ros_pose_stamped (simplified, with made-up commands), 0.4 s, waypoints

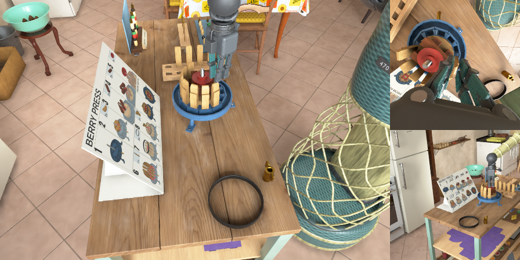R 631 -194 203, 1 0 -100, -30 95 0, 15. Base. Camera 908 414 726, -19 -61 -77, -95 32 -1
pose: {position: {x: 0.6311, y: -0.1937, z: 0.2032}, orientation: {x: -0.152, y: 0.988, z: 0.002, w: 0.003}}
gripper: {position: 0.0150}
base: {forward: 0.0000, left: 0.0000, turn_left: 0.000}

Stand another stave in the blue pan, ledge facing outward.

pose: {position: {x: 0.6508, y: -0.2839, z: 0.2221}, orientation: {x: -0.081, y: 0.997, z: 0.000, w: 0.001}}
